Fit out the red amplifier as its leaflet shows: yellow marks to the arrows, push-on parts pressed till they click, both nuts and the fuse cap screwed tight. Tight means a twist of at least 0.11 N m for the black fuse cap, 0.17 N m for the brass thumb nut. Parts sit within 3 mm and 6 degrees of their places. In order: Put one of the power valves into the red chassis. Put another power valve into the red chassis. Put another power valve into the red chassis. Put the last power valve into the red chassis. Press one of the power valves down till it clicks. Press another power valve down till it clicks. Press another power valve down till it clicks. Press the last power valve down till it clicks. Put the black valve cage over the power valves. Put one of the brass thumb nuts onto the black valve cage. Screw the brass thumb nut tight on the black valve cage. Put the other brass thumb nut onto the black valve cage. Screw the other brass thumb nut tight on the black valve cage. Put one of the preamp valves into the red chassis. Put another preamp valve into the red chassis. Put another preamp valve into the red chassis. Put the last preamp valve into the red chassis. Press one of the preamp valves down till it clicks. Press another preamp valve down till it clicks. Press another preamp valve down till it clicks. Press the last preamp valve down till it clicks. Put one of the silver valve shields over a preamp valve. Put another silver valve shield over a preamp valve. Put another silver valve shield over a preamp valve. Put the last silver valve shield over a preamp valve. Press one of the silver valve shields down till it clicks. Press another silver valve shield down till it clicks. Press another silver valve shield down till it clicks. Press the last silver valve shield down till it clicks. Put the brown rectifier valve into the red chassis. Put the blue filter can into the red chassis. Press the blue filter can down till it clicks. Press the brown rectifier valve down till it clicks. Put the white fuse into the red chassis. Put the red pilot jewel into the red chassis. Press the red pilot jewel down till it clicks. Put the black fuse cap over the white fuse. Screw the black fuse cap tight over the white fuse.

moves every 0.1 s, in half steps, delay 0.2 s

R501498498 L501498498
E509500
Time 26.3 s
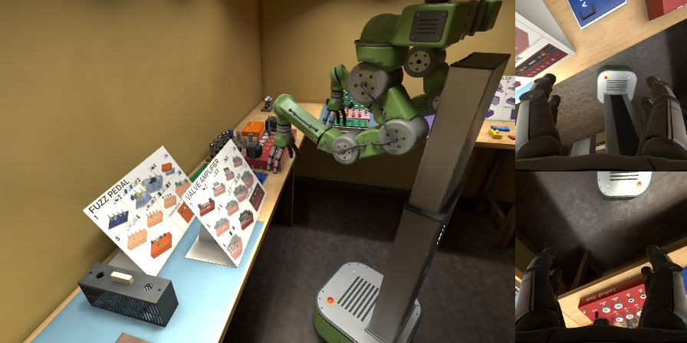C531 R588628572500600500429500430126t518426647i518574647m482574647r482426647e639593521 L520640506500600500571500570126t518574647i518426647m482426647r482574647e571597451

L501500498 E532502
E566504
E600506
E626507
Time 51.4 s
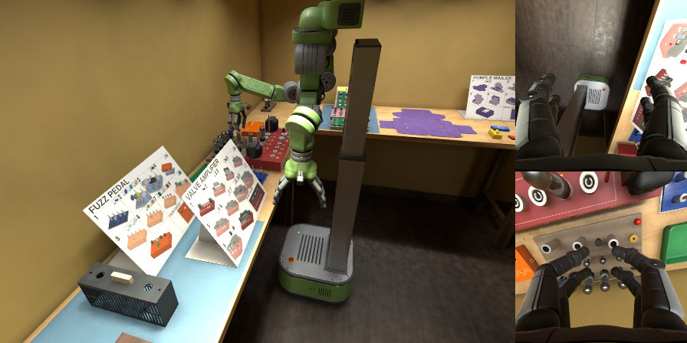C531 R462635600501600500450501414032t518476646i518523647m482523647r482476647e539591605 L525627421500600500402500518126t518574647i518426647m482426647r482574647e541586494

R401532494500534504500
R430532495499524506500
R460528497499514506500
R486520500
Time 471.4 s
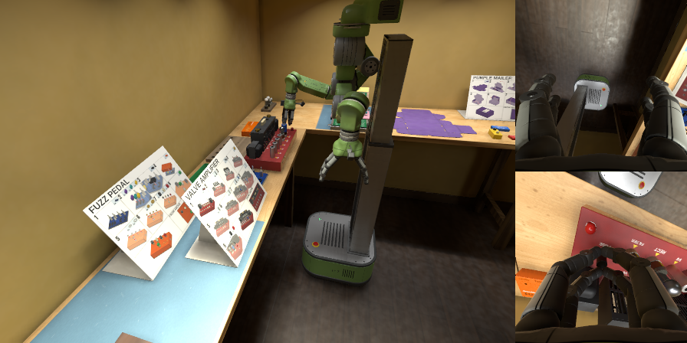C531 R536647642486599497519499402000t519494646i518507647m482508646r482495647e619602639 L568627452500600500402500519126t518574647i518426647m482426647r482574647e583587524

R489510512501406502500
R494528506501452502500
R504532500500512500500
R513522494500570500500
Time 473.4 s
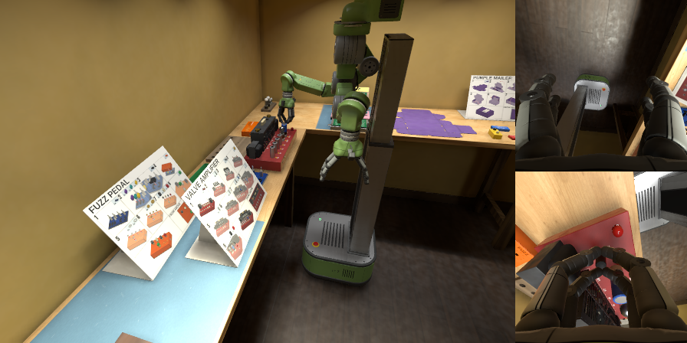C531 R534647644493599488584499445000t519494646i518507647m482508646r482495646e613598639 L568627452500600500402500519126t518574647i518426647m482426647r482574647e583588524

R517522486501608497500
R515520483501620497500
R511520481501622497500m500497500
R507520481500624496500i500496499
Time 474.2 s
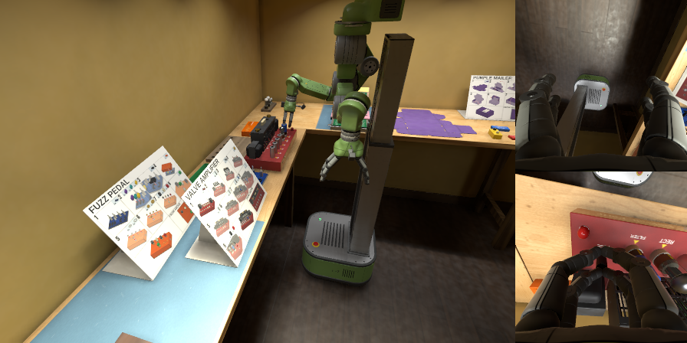C531 R536649640485599503482500402000t519494646i518507647m482508646r482495646e620605639 L568627452500600500402500519126t518574647i518426647m482426647r482574647e583588524

R501494521500394500500
R500498522500382500500
R493498519500378500500
R486500516500378500500
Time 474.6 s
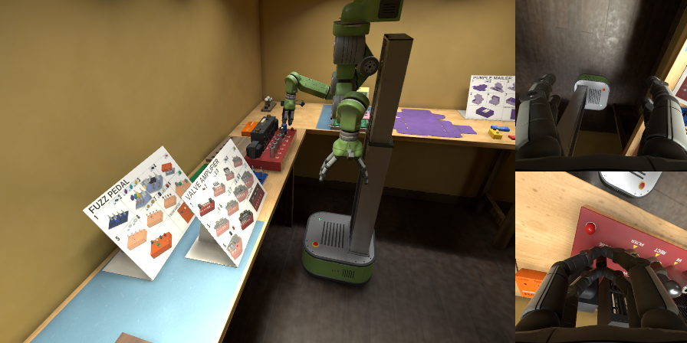C531 R536647641487599499508500400000t519494646i518507647m482508646r482495646e619603639 L568627452500600500402500519126t518574647i518426647m482426647r482574647e583588524

R486510511501406502500r500504499
R494528506501452502500
R504532500500512500500
R515522493500570500500m500496499
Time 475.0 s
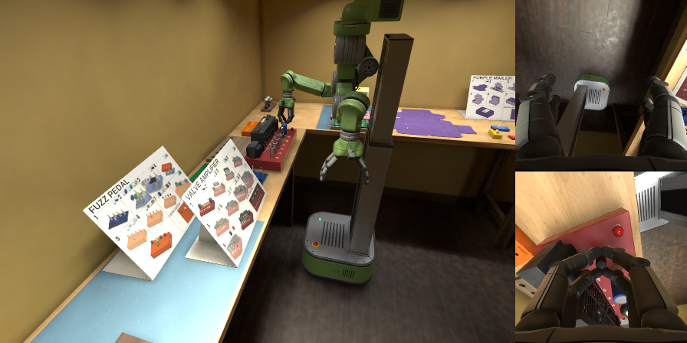C531 R533647644493599488584499446000t519494646i518507647m482508646r482495646e613599639 L568627452500600500402500519126t518574647i518426647m482426647r482574647e583588524

R518522488501608497500
R516522485501620497500
R512522482500622496500
R509522480500622496500r500502500
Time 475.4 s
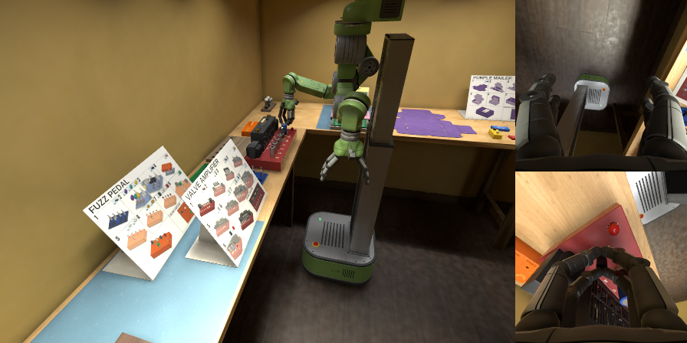C531 R534649644488599490567501426000t519494646i518507647m482508646r482496646e617602639 L569627452500600500402500519126t518574647i518426647m482426647r482574647e583588524

R506512484500598496500
R505494492500552496500m500497500
R504484502500490496500
R501486513499430498500r500503499
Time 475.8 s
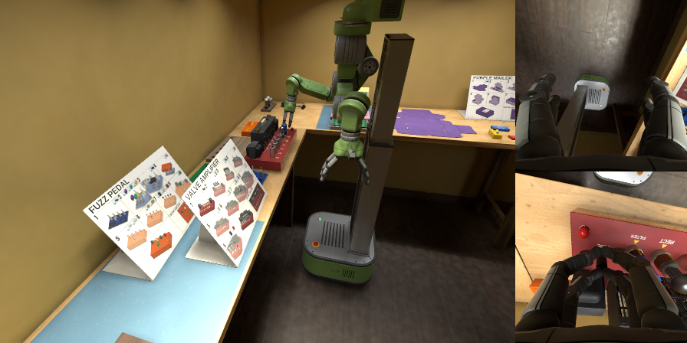C531 R536649640485599503482500402000t519494646i518507647m482508646r482495646e620605639 L568627452500600500402500519126t518574647i518426647m482426647r482574647e583588524

R501494521499394498500
R497498521500382500500
R493500519500380500500
R488500518498378501500
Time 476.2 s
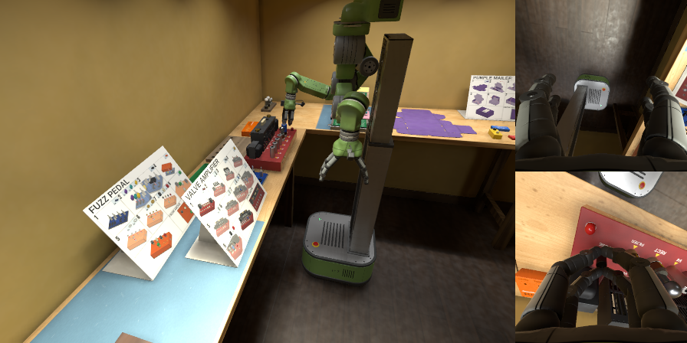C531 R536647642487599497519500402000t519494646i518507647m482508647r482495647e619603639 L568627452500600500402500519126t518574647i518426647m482426647r482574647e583588524

R487500513498404501500
R494500506501452502500
R501500502501486502500m500496499
R503498501
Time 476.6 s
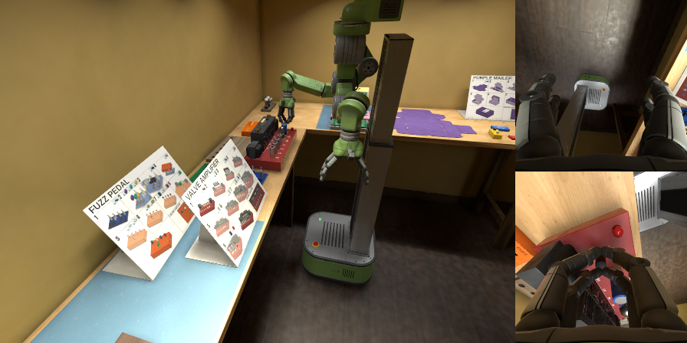C531 R534647644493599487584499446000t519494646i518507647m482508647r482495647e612599640 L568627452500600500402500519126t518574647i518426647m482426647r482574647e583588524

hold
Ri500497498
R501508502 L501496502
R501524502
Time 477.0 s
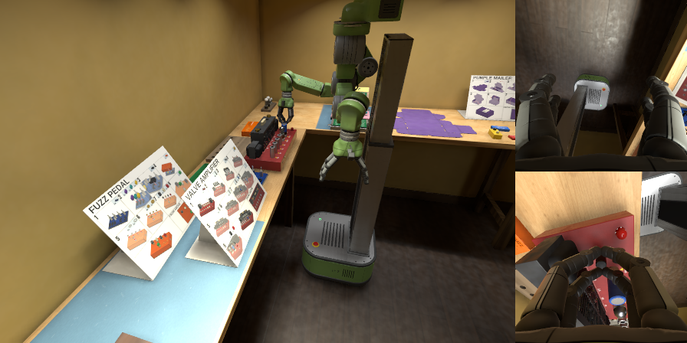C531 R533647645493599487587500451000t519494646i518507647m482508647r482495647e612599640 L568627452500600500402500519126t518574647i518426647m482426647r482574647e583588524

R506528498500526500500
R513518491500572500500r500503499
R517518486501608497500m500497499
R515516483500620496500
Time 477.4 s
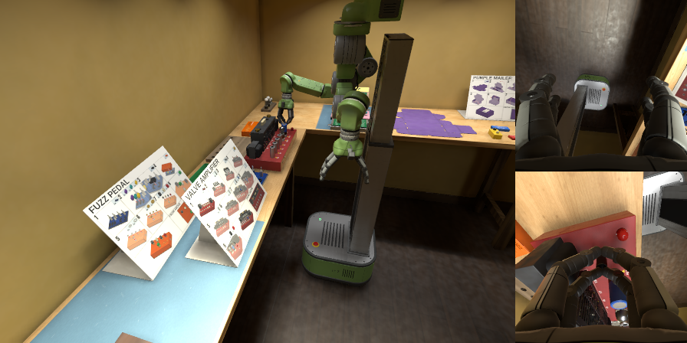C531 R533649645493599487587500450000t519494646i518507647m482508646r482495646e613600639 L568626452500600500402500519126t518574647i518426647m482426647r482574647e583587524

R510516482500622496500
R507516481500622496500
R505506485500596496500
R503488493498548497500
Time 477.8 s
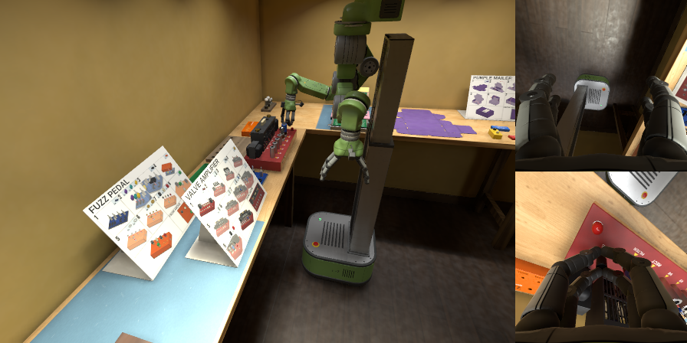C531 R536649642485599497519500402000t519494646i518507646m482508646r482495646e619604639 L568626452500600500402500519126t518574647i518426647m482426647r482574647e583587524

R502480503499490498500
R501482513500430500500
R500494519500394500500
R497500521500382500500
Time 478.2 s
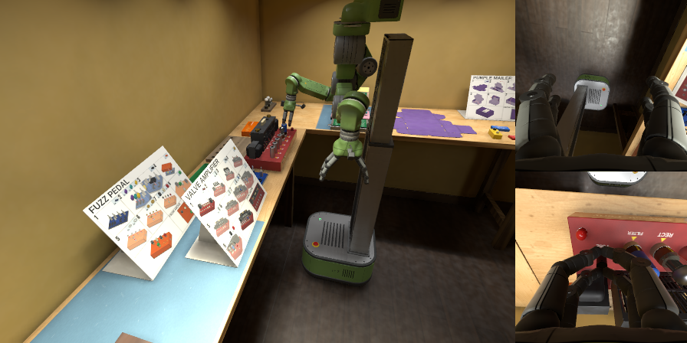C531 R536647640486599503477500403000t519494646i518507646m482508646r482495646e619605639 L568626452500600500402500519126t518574647i518426647m482426647r482574647e583587524

R491500520500378500500e476474504
R488500518500380500500e468470506
R489510512500406500500
R494528506501452502500
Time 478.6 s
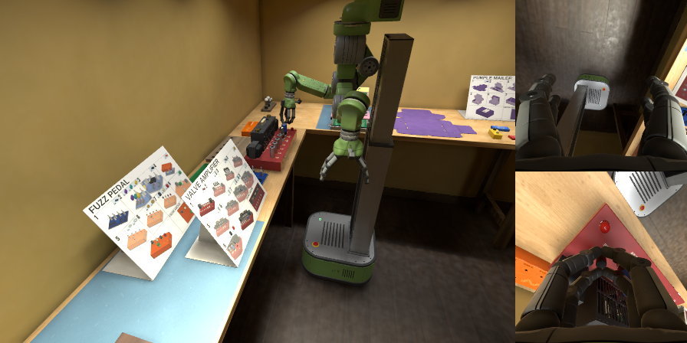C531 R535646643489599491559499419000t519494646i518507646m482508646r482495646e616601639 L568626452500600500402500519126t518574647i518426647m482426647r482574647e583587524

R504530500501512502500
R515518493500570500500
R517518486499608498500
R517516482501622497500
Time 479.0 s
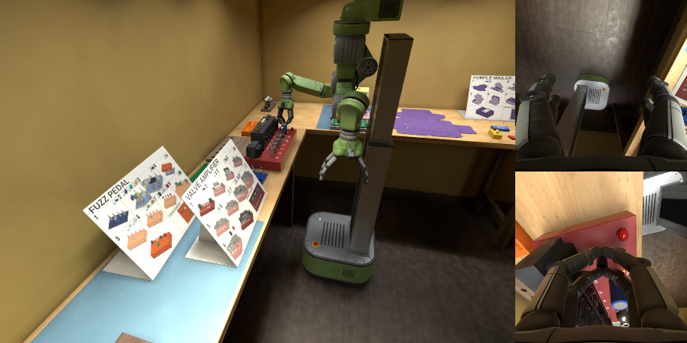C531 R533649645492599488584500446000t519494646i518507646m482508646r482496646e613600639 L568626452500600500402500519126t518574647i518426647m482426647r482574647e583587524

R511516481501622497500i500496499
R509516480500622496500m500498500
R505506485498596497500r500502500
R505488492498550497500
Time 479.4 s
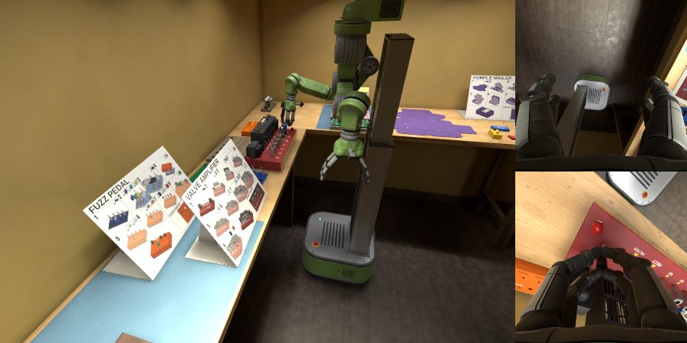C531 R535649642485599497519500402000t519494646i518507647m482508645r482495645e619604639 L568626452500600500402500519126t518574647i518426647m482426647r482574647e583587524

R504480502499490498500
R501484513500432500500
R500496519500394500500
R497498521500380500500m500497499r500503499e486474500
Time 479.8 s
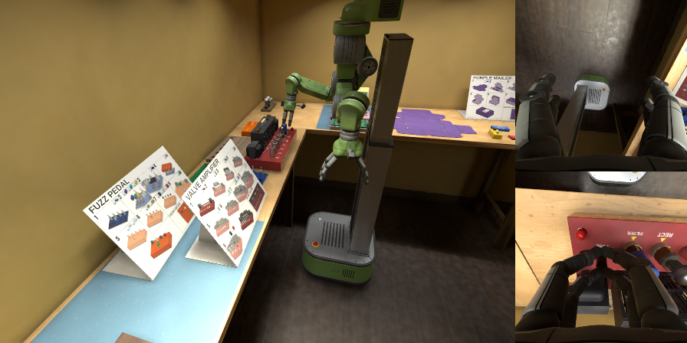C531 R536647640486599503478499403000t519494646i518507647m482508646r482495646e619605639 L568627452500600500402500519126t518574647i518426647m482426647r482574647e583587524

R491498520500378500500
R488500518500380500500
R489510512501406502500
R494528506501452502500
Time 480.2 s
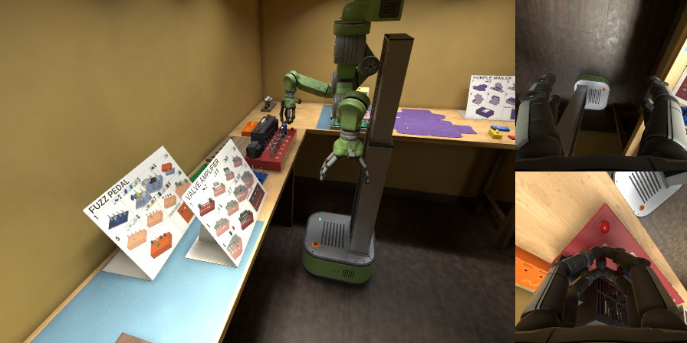C531 R535646643488599492550499413000t519494646i518507647m482508646r482495646e616600639 L568626452500600500402500519126t518574647i518426647m482426647r482574647e583587524

R504532500500512500500
R513518494500570500500
R517518486502608499500
R515518483501622497500
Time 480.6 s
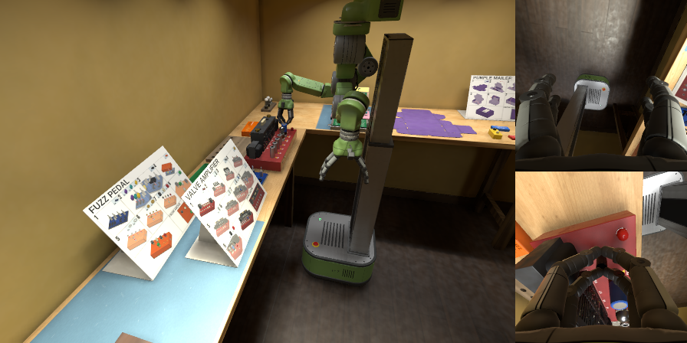C531 R533649645493599487586500450000t519494646i518507647m482509646r482496646e613599639 L568626452500600500402500519126t518574647i518426647m482426647r482574647e583587524

R512518482500624496500
R507518481500622496500
R505508485500596496500
R505490492500550496500
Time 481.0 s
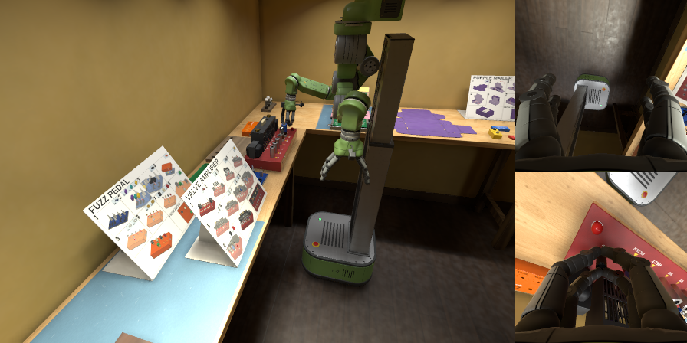C531 R535649641485599497518500402000t519494646i518507647m482508645r482495645e619604639 L569626452500600500402500519126t518574647i518426647m482426647r482574647e583587524

R503480505499490498500
R501484516500430500500
R500494519500394500500e497476499
R499498520500382500500
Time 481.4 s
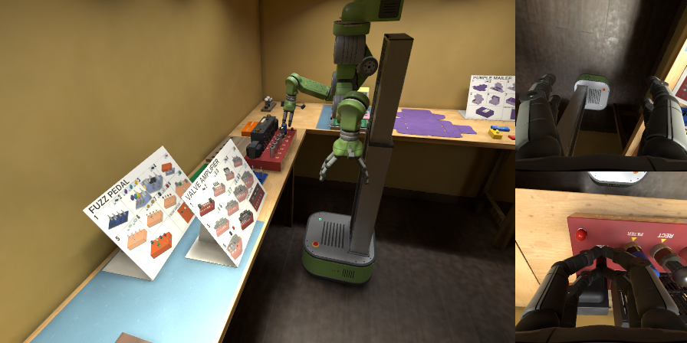C531 R536647640486599502482500402000t519494646i518507647m482508646r482495646e619604639 L568626452500600500402500519126t518574647i518426647m482426647r482574647e583587524

R493498519500380500500
R486500516500380500500
R487510513501406502500
R494528506501452502500
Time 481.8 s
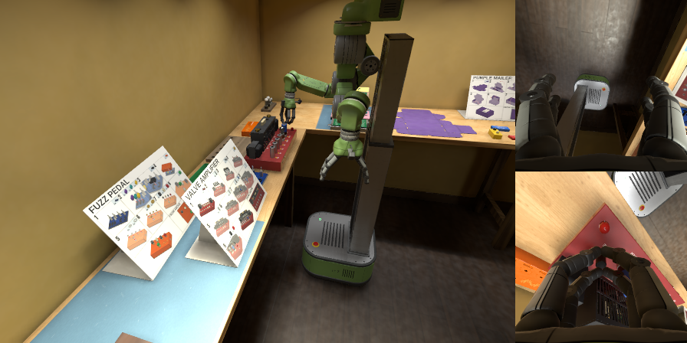C531 R535646643489599491559499419000t519494646i518507647m482508646r482495646e617600639 L568626452500600500402500519126t518574647i518426647m482426647r482574647e583587524

R504532500500512500500r500503499
R515520493500570500500
R517518486501608497500
R515518483501620497500
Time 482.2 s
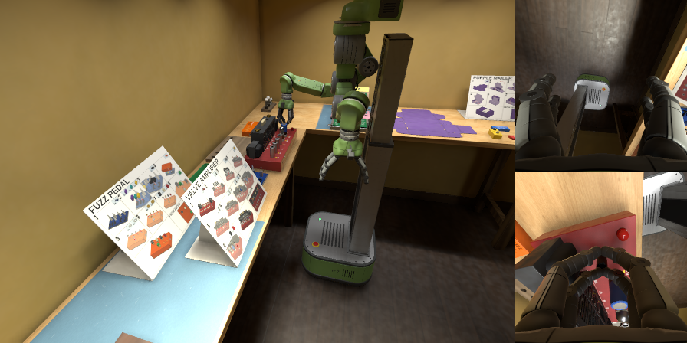C531 R533649645493599488586500450000t519494646i518507647m482509646r482496646e613599639 L568626452500600500402500519126t518574647i518426647m482426647r482574647e583587524

R511518481501624497500
R509518480500622496500
R506508484498596497500
R506490491498550497500r500502500
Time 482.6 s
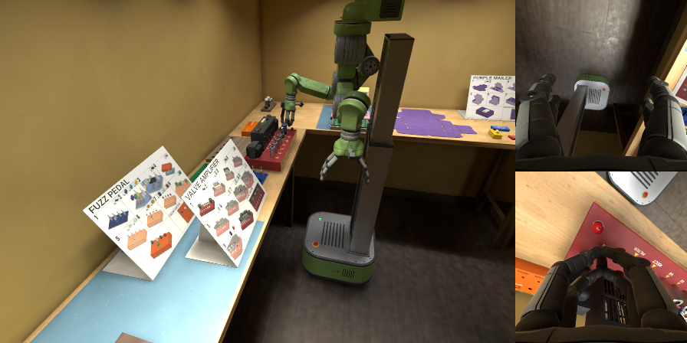C531 R535649642485599498519501402000t519494646i518507647m482507645r482495645e620603639 L568626452500600500402500519126t518574647i518426647m482426647r482574647e583587524

R506482501498490497500e497484499
R501484513499430498500
R501494521500394500500t500502499
R497498521500382500500
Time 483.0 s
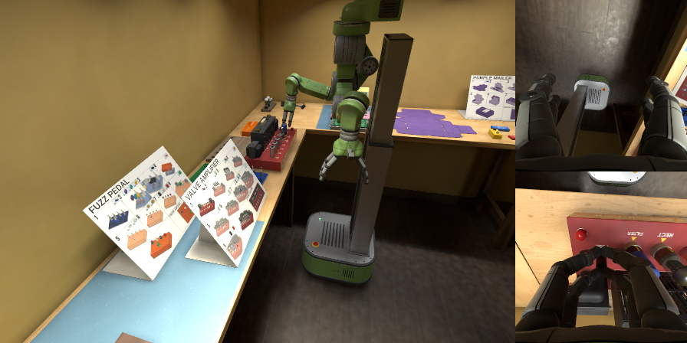C531 R536647640486599502482500402000t519494646i518507647m482508646r482495646e619603639 L568626452500600500402500519126t518574647i518426647m482426647r482574647e583587524

R493500519500378500500r500503499
R486500516501378502500
R489500512501406502500
R494500506500452500500
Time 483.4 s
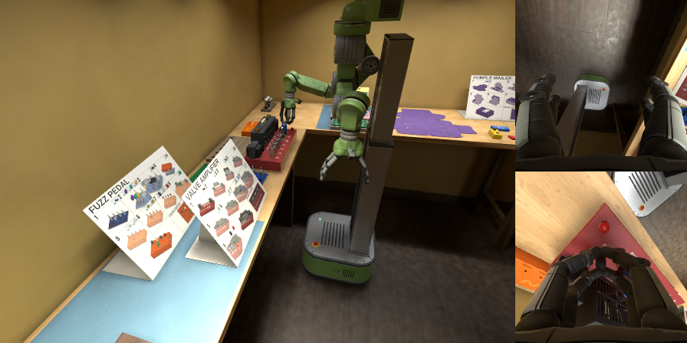C531 R535647643489599493549499413000t519494646i518507647m482508646r482495646e616599639 L568626452500600500402500519126t518574647i518426647m482426647r482574647e583587524

hold
Rm500497499
hold
hold
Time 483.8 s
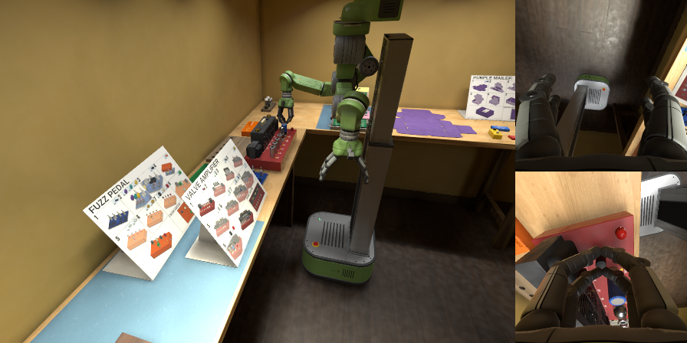C531 R533647645494599488587499451000t519494646i518507647m482508646r482495646e612597640 L568626452500600500402500519126t518574647i518426647m482426647r482574647e583587524

hold
R501502502
Rr500504499
R501502502m500496499
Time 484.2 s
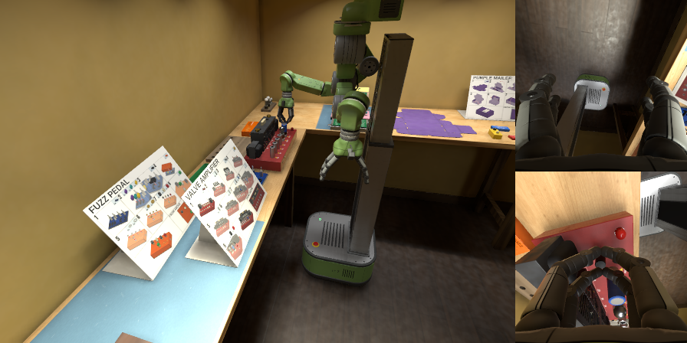C531 R534647644494599488587499451000t519494646i518507647m482508646r482495646e612597640 L568626452500600500402500519126t518574647i518426647m482426647r482574647e583587524

hold
hold
R503494501499478503500i500497499
R503490498500452507500t500498499i500502499m500501499r500499499
R503488498500426512500t500489500i500510500m500508500r500490500
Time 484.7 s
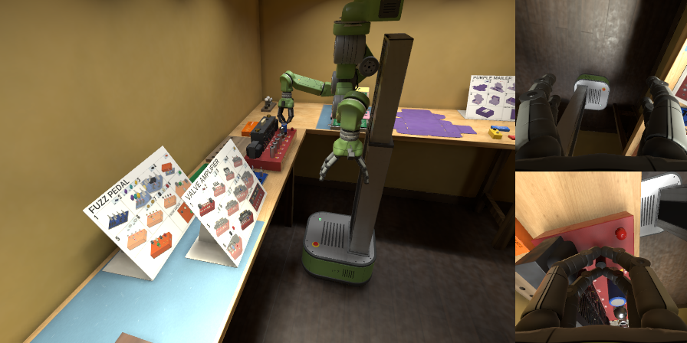C531 R533647645494599488587499451000t519494646i518507647m482508647r482495647e612597640 L568626452500600500402500519126t518574647i518426647m482426647r482574647e583587524

R505490497501406513500t500484500i500516500m500512500r500485500
R505492497501398513500m500512500r500486500e502476499
R505494497501396516500t500493500
R506498498499396517500i500503500
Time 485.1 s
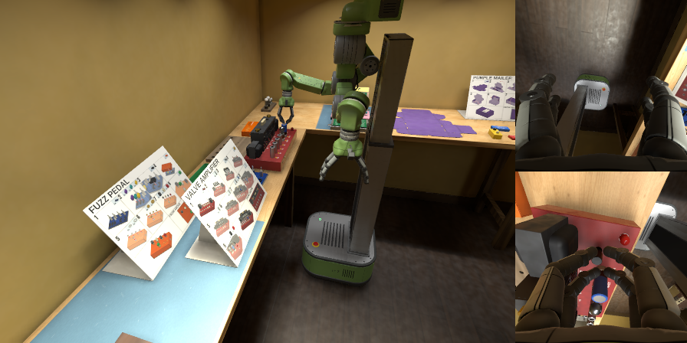C531 R534645644493599485599505489007t519488646i518511646m482511646r482491646e613595640 L568626452500600500402500519126t518574647i518426647m482426647r482574647e583587524

R506500498500394519500e500498500
R505500497500396519500t500501500
R505502497501396521500i500499500e500500500
R505506497500398522500
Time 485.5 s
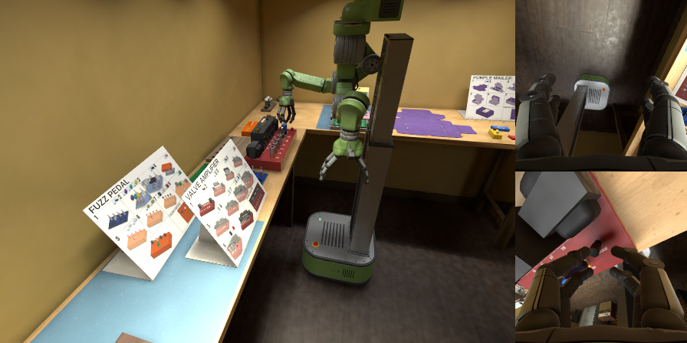C531 R535645643495598481572517567029t519478646i518522647m482521646r482480646e613592640 L568626452500600500402500519126t518574647i518426647m482426647r482574647e583587524

R505510497499402520500
R503510498499422517500
R504512500499446513500
R503510501500472507500
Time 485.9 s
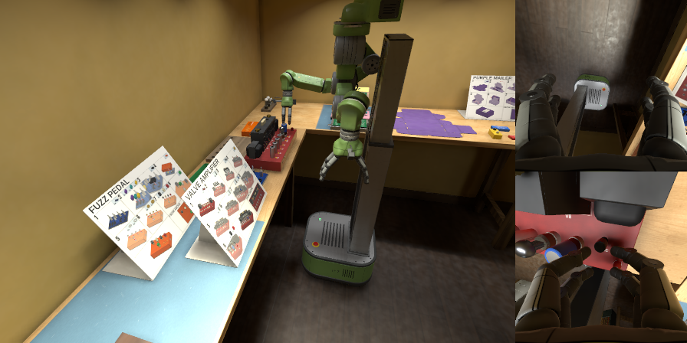C531 R536646642496597477506523597027t519479646i518522647m482521646r482479646e613591640 L568626452500600500402500519126t518574647i518426647m482426647r482574647e583587524

R503506501499490503500
R501502502
R501500502500500500500
hold
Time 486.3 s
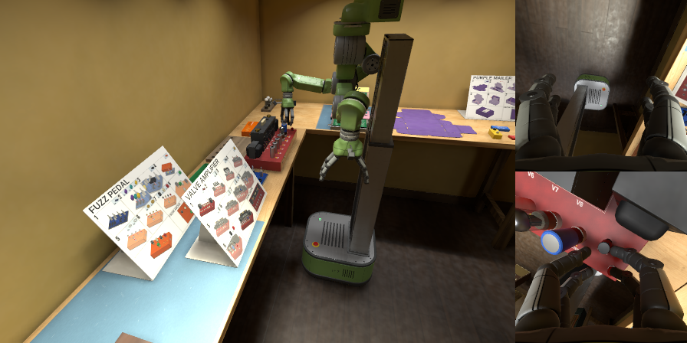C531 R536648641496597476480523595027t519479646i518521647m482521646r482479646e613591640 L568626452500600500402500519126t518574647i518426647m482426647r482574647e583587524

hold
R499510503e498516501 L501502502
R499518503e498518501
R499522503e498512501
R498518504
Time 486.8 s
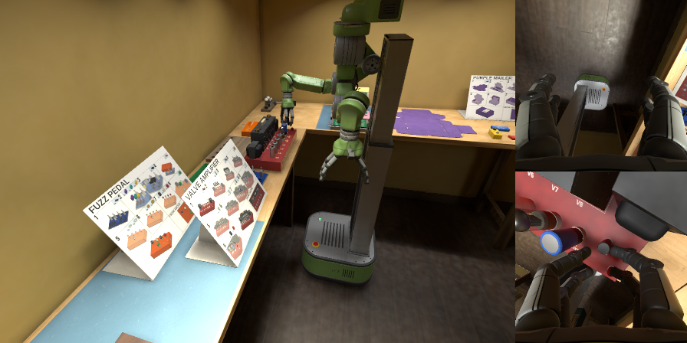C531 R536649641496597476479523595027t519479646i518521647m482521646r482479646e613592640 L568627452500600500402500519126t518574647i518426647m482426647r482574647e583588524

hold
L503498501
hold
hold
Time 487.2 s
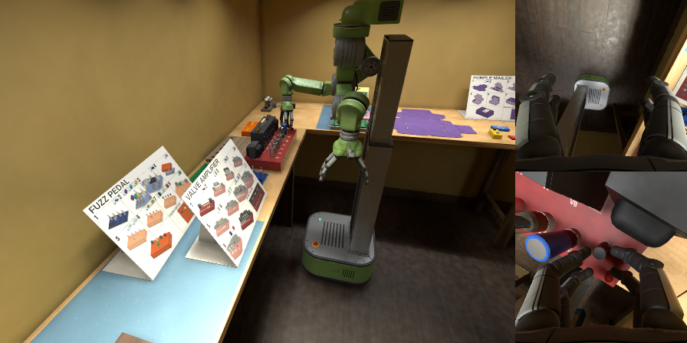C531 R535652642496597476479523595027t519479646i518521647m482521646r482479646e612594640 L568627452500600500402500519126t518574647i518426647m482426647r482574647e583588524

hold
hold
hold
R501498502
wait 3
Rt500505500i500495500m500495500r500504500
R503500501500502500500t500509500m500491500
Rt500504500i500495500m500496500r500504500
Rt500499500i500494500m500496500r500504500
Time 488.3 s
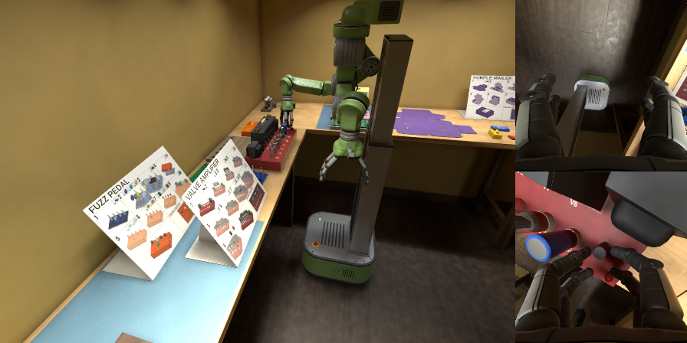C531 R535652642496597476479523595027t519479646i518521647m482521646r482479646e613594640 L568627452500600500402500519126t518574647i518426647m482426647r482574647e583588524

Ri500499500m500497500r500504500
R501500502500502500500r500504500
Rt500515494i500480491m500483492r500517492
R502498499500506500500t500524489i500468483m500472484r500528484
